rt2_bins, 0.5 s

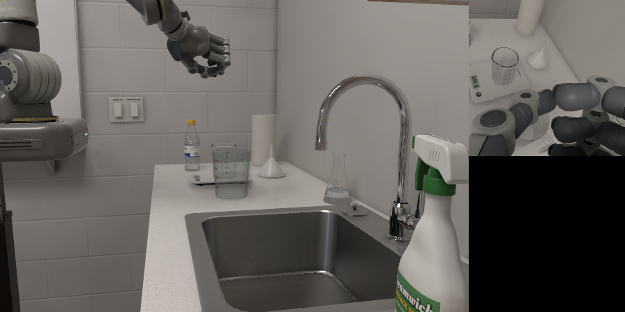R 513 134 1296, 55 66 -50, 83 -48 29, 0, tips 0 -1 175, 30 14 132, 0 15 133, -30 14 132. Camera 369 -994 1229, 18 97 -16, 98 -18 0

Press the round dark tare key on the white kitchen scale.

0 135 214 89 109 162 120 255 128 129 129 128 128 128 128 127 128 128 128 128
